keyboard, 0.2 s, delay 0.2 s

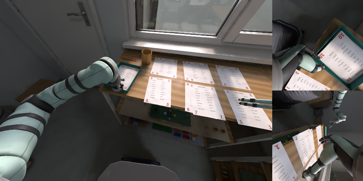R 459 326 170, 6 82 57, -100 0 10, 81, tips 13 -19 98, 17 97 99, 3 99 100. L -89 385 342, 35 53 77, 22 -85 48, 11, tips 13 -23 104, 12 -56 105, 6 -37 63. Base. Head 6 36. Camera 453, -3 80 60, 100 3 0

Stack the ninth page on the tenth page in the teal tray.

L> r26 s1
